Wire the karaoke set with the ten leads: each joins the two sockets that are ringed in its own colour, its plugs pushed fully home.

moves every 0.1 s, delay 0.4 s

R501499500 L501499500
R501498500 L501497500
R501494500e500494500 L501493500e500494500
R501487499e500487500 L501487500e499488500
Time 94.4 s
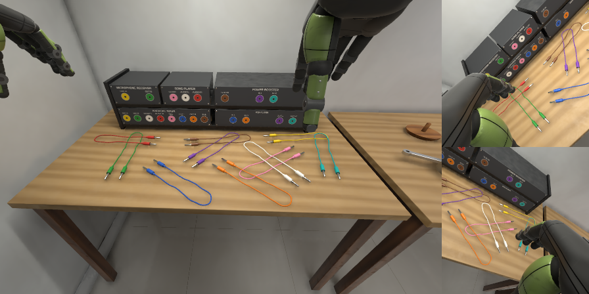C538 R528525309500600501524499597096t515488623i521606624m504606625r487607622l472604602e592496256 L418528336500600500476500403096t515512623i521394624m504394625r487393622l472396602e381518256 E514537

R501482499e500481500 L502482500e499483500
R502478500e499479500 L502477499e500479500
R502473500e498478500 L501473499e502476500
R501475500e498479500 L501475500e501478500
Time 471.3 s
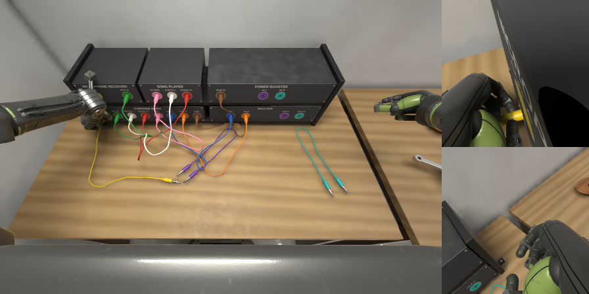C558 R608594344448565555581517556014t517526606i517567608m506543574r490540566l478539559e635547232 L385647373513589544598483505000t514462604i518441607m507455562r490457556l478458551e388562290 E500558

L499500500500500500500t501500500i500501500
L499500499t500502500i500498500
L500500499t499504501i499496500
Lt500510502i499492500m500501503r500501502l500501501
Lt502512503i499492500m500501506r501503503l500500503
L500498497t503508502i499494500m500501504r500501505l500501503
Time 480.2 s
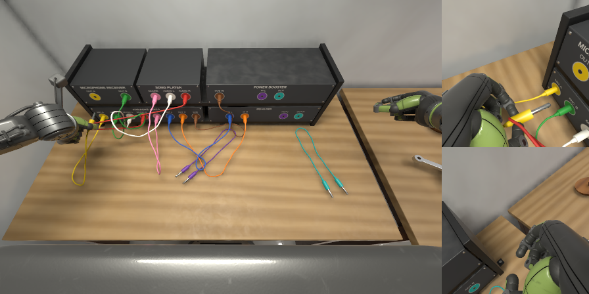C559 R608595344448565555581518556014t517526606i517567608m506543574r490540566l478539559e634547230 L395622343519585549598482492003t518468609i519446608m507455561r490456554l478457550e369555257 E500558

L486498496501499500500t506462468
Li507526474
hold
hold
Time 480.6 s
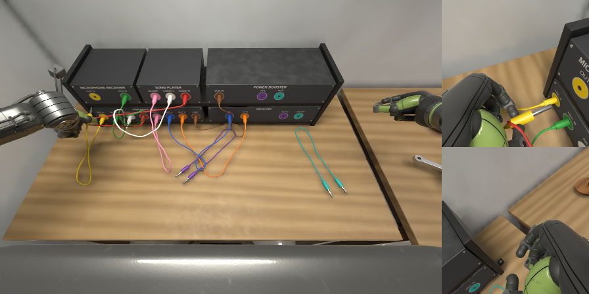C559 R607595344448565555581517556014t517526606i517567608m506543574r490540566l478539559e634547230 L392621347516586549598482499003t518469610i519448608m507455562r490456555l478458550e370555261 E500558

hold
hold
hold
hold
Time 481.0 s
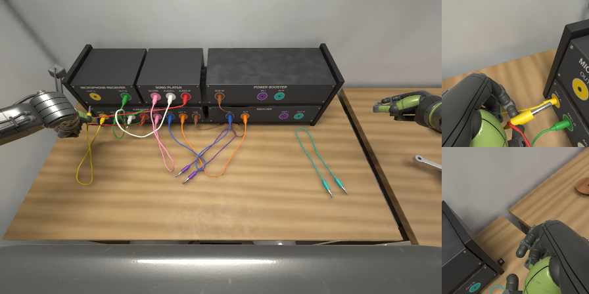C559 R607594344448565555581517556014t517526606i517567608m506543574r490540566l478539559e634547230 L392621348516585550598482499003t517469610i519448608m507455563r490456555l478458550e370556261 E500558

hold
hold
hold
hold
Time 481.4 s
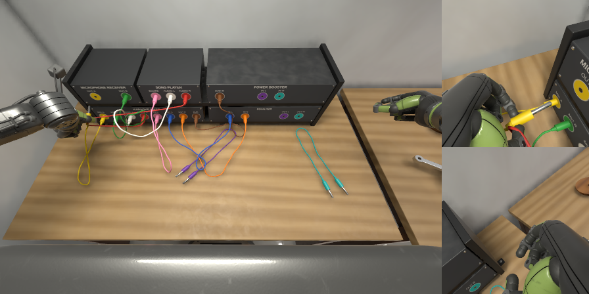C559 R607594344448565555581517556014t517526606i517567608m506543574r490540566l478539559e634547230 L392621348515585550598483500003t517469610i519448608m507455563r490456555l478458550e370555261 E500558

hold
hold
hold
L490499500498501500500
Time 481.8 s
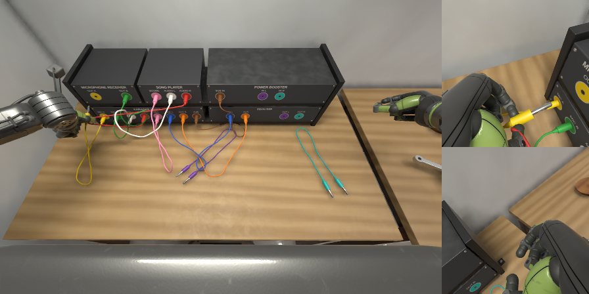C559 R607594344448565555581517556014t517526606i517567608m506543574r490540566l478539559e634547230 L392621347515585550598483500002t517468610i519447608m507455563r490456555l478458550e370555261 E500558

L491499505495502500500
L491498512491503499500
L492498517489505499500
L493498519489506499500
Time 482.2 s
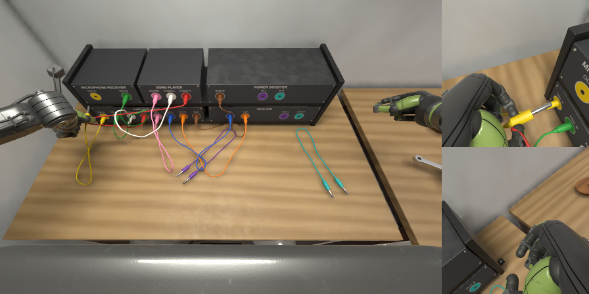C559 R607594344448565555581517556014t517526606i517567608m506543574r490540566l478539559e634547230 L391621347515585550598483500002t517468610i519447608m507455563r490456555l478458550e370555261 E500558

L495498518490505499500
L495498513493503500500
L495498508497502500500
hold
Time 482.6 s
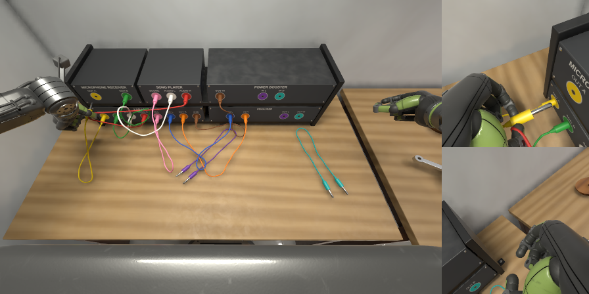C559 R607594344448565555581517556014t517526606i517567608m506543574r490540566l478539559e634547231 L391621353517591538598482497002t517467609i519447608m507455563r490456555l478458550e373555267 E500558

hold
hold
hold
L494501500502497500500
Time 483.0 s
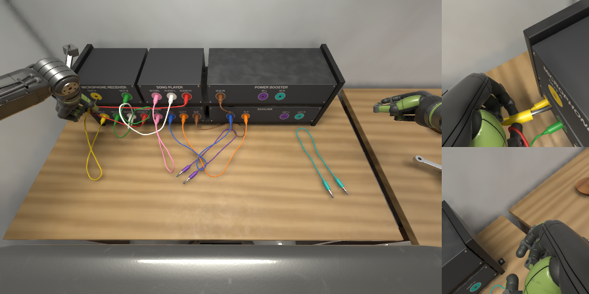C559 R608594344448565555581517556014t517526606i517567608m506543574r490540566l478539559e635547230 L392620358519594527598481495001t516466608i519446608m507455563r490456555l478458550e376556275 E500558

L494501500505494500500e499497499
L493501499507492500500e498500496
L493501499507492500500e498502496
L493502501505494500500
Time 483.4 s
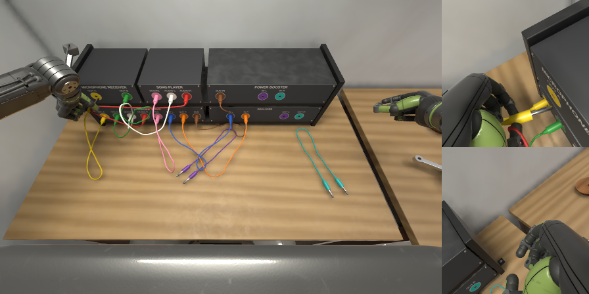C559 R608594344448565555581517556014t517526606i517567608m506543574r490540566l478539559e635547230 L392620359520594527598481494001t516466608i519445608m507455563r490456555l478458550e376555275 E500558

L494501504503497500500
L494500506
L494500507t509466471
L495500507
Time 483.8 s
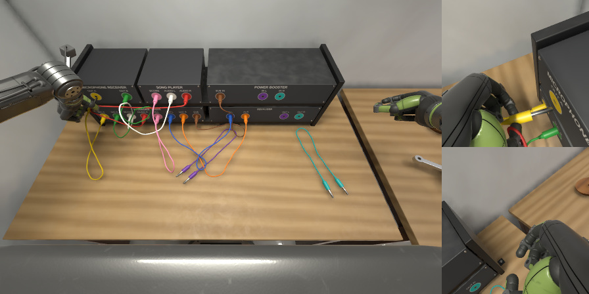C559 R608594344448565555581517556014t517526606i517567608m506543574r490540566l478539559e635547230 L391621359516592537598482503001t515465608i519445608m507455563r490456555l478458550e376556275 E500558

L495499509
L495499509t511467474i507529474
L495500508
L495500506
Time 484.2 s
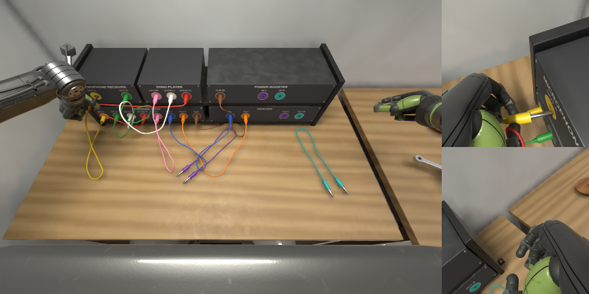C559 R608594344448565555581517556014t517526606i517567608m506543574r490540566l478539559e635547231 L391621362515591539598482506000t513465607i519445608m507455563r490456555l478458550e377556277 E500558

L495500503
hold
hold
Lt521468476i504517486
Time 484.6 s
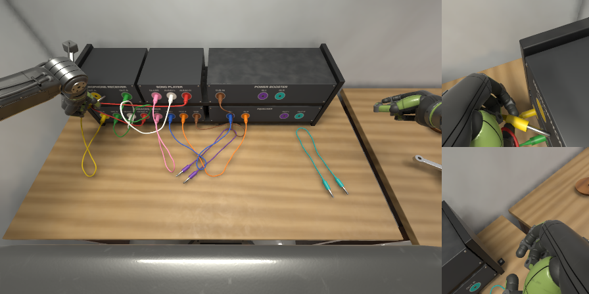C559 R608594344448565555581517556014t517526606i517567608m506543574r490540566l478539559e635547231 L391621366515591540598481506000t506462605i519446607m507455563r490456555l478458550e379556279 E500558

Lt518473479i499503506
hold
Li499502503
Lt518476480i501504496
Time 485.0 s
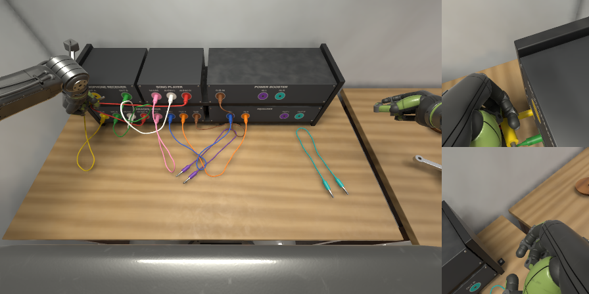C559 R608594344448565555581517556014t517526606i517567608m506543574r490540566l478539559e635547230 L391621367515591540598481506000t505455602i524468589m507454561r490456555l478458550e379556280 E500558

Li501505493
Lt513480483
Li501503495
Lt511481483
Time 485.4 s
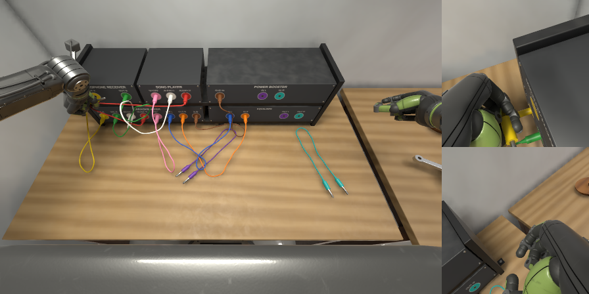C559 R607594344448565555581517556014t517526606i517567608m506543574r490540566l478539559e634547230 L392621367515591540598481506000t506451601i524470596m507453562r490456555l478458550e379556280 E500558

L488499499
L489499501
L489499503501500500500
L489499505
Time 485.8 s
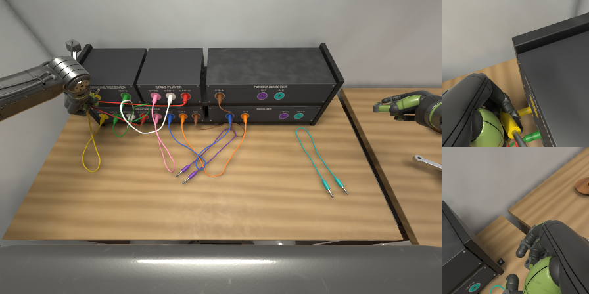C559 R607594344448565555581517556014t517526606i517567608m506543574r490540566l478539559e634547230 L392621367515591540598482505000t513446600i524471595m506454561r490456555l478458550e379557280 E500558

L488499505501499500500
L488499504
L488499502501500500500
hold
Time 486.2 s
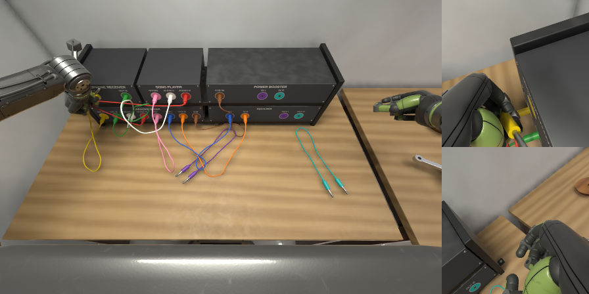C559 R607594344448565555581517556014t517526606i517567608m506543574r490540566l478539559e634547231 L392621368515590540598482505000t513445601i524471595m506454561r490456555l478458550e379557281 E500558

L488499499
hold
hold
L489499498
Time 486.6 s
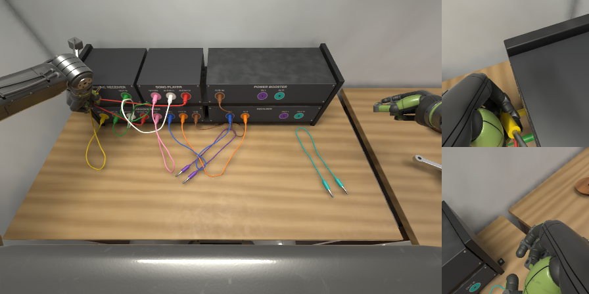C559 R607594344448565555581517556014t517526606i517567608m506543574r490540566l478539559e634547231 L392621370515590541598482505000t513445601i524471595m506454561r490456555l478458550e380557283 E500558

L490499496
L491500492501500500500
L492500489502501500500
L493500487504501500500
L493500486506502500500
L493500488506502500500
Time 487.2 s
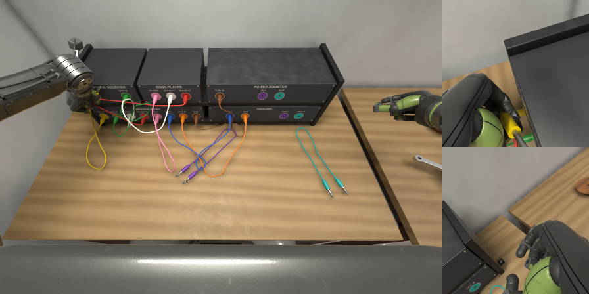C559 R607594344448565555581517556014t517526606i517567608m506543574r490540566l478539559e634547231 L392621370514590541598482505000t513445601i524471595m506454561r490456555l478458550e380557282 E500558

L493500491505501500500
L493499494503501500500
hold
hold
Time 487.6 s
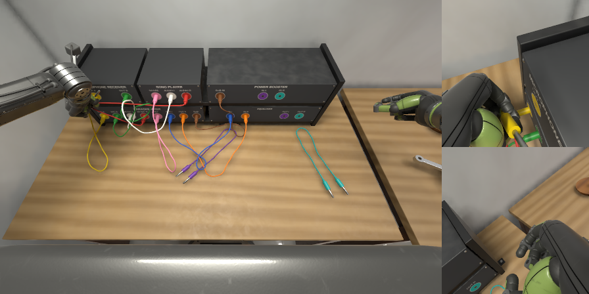C559 R607594344448565555581517556014t517526606i517567608m506543574r490540566l478539559e634547230 L393621366515588546598482502000t513445600i524471595m506454561r490456555l478458550e377557277 E500558

hold
Lt509486488i500500499m500501503r500501501l500500501
L492500498t506502499i497484508r500502504l500501503
L492500498501501501500t502521505i494466514m500501509r500503508l501501505
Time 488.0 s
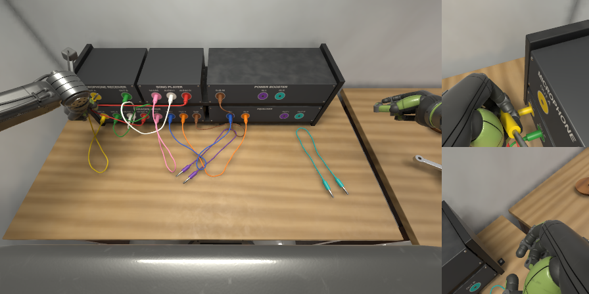C559 R608594344448565555581517556014t517526606i517567608m506543574r490540566l478539559e634547230 L393621364515585550598482500000t513445600i524471595m506454561r490456555l478458550e376557274 E500558

L492499497t500528506i493462514m500502512r500502509l501502505
L493499497t506531505i493460513m500503513r500501506
Lt508522502i496474504m500501507r500501503
Lt508514500i499490500l500500502
Li500501500r500500501
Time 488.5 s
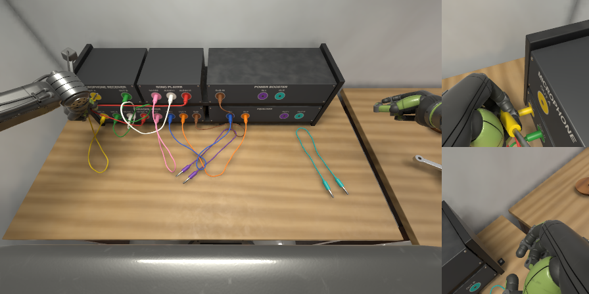C559 R607594344448565555581517556014t517526606i517567608m506543574r490540566l478539559e634547230 L392621364515585550599483500000t511449602i523467595m506454562r490458559l478459553e376557274 E500558

L500499500t503502499i501506500
L499499501t501498499l500500501
L497499502t500496498i501504499
L495498503t499494498m500500499
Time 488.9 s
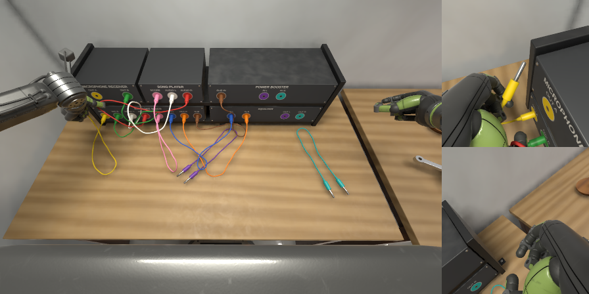C559 R608594344448565555581517556014t517526606i517567608m506543574r490540566l478539559e635547231 L391621363515585550599483500025t518481607i516426608m506456575r490460565l478460557e376557273 E500558

L495497503t498494498i500502499l501500501
L496497503t498494499
Lt498495499
Lt498497500i500501500l500501501
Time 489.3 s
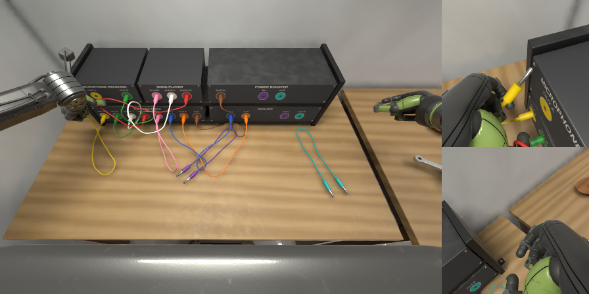C559 R608594344448565555581517556014t517526606i517567608m506543574r490540566l478539559e635547231 L391621364515585550599483499023t521482606i517431608m506456575r490460566l478460558e376557273 E500558

Lt498498501m499501500
L499499499m499501501
hold
Lm500500501
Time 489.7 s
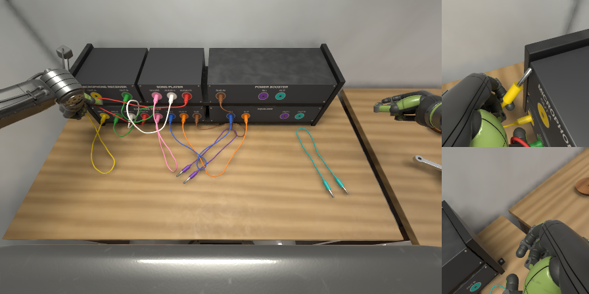C559 R608594344448565555581517556014t517526606i517567608m506543574r490540566l478539559e635547230 L389620365515585550599483499016t519475605i517433607m506456574r490460566l479460559e376557274 E500558

Li500499500
hold
Lm500499500
hold
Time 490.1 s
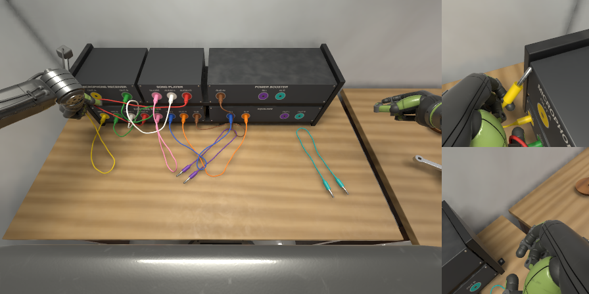C559 R608594344448565555581517556014t517526606i517567608m506543574r490540566l478539559e635547230 L389620365515585550599483499014t517474606i517433607m506457574r490460566l479461560e376557274 E500558

Li499500500
Lm501499500
hold
hold
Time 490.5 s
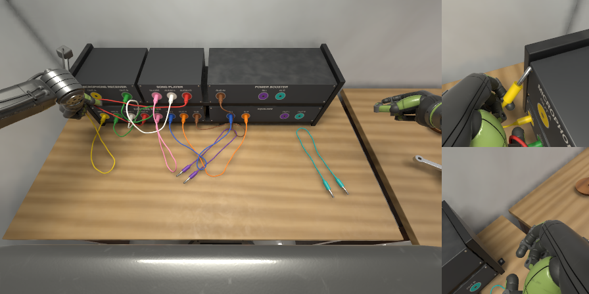C559 R608594344448565555581517556014t517526606i517567608m506543574r490540566l478539559e635547230 L389620365515585550599483499014t517474606i517432608m506457575r490460566l479461560e376557274 E500558

hold
Lm499501500
Li500501500
hold
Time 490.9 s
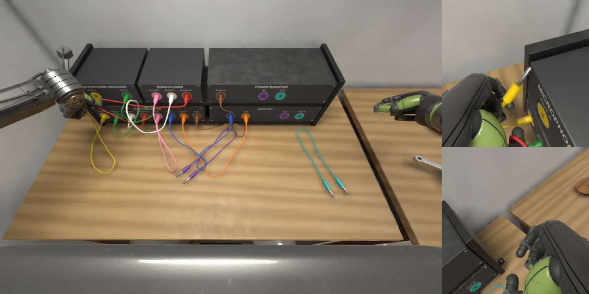C559 R608594344448565555581517556014t517526606i517567608m506543574r490540566l478539559e635547230 L389620365515585550599483499015t517474606i517432608m507456574r490460566l479461560e376557274 E500558

hold
hold
L500499497t501499500
L502499494e498496497
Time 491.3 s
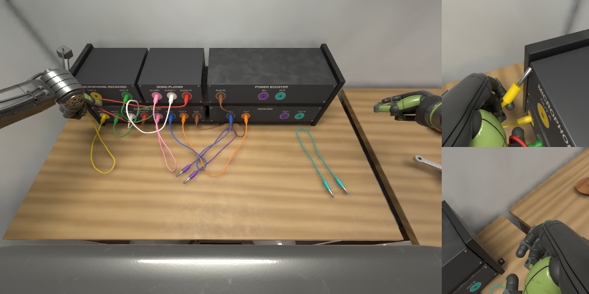C559 R608594344448565555581517556014t517526606i517567608m506543574r490540566l478539559e635547230 L389620365515585550599483499015t517474606i517432608m506456574r490460566l479461560e376557274 E500558

L503499489m501499500
L505499486
L507501483
L509502481
